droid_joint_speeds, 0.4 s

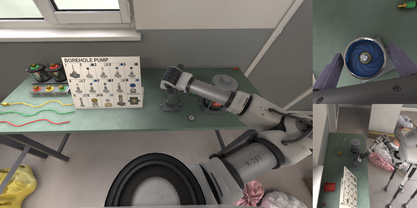R joints 76 95 -88 130 -118 77 73, 726 -100 133, 55 -15 -82, -26 -97 0, 75. Torso joints 610. Base. Camera 246 -1 596, 63 -1 -77, -2 -100 0

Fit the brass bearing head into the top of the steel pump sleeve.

[-0.02, 0.10, 0.18, -0.10, 0.19, 0.09, -0.02, 0.32, 0.000, 0.000, 0.000, 0.000]
